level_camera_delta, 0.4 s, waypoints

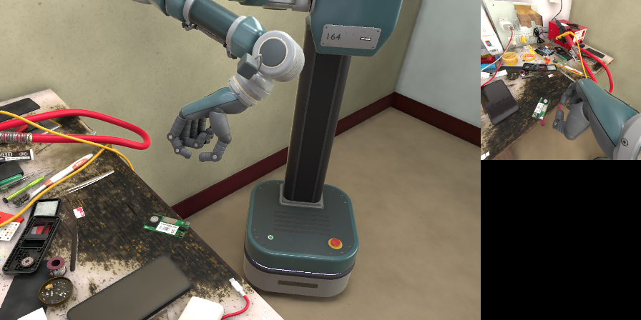R -61 417 537, -15 89 -43, -94 1 34, 5, tips 18 32 106, 18 61 108, 7 43 74, -10 40 66, -22 39 60. Camera 523, 2 61 80, 100 -4 0

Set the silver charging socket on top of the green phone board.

done
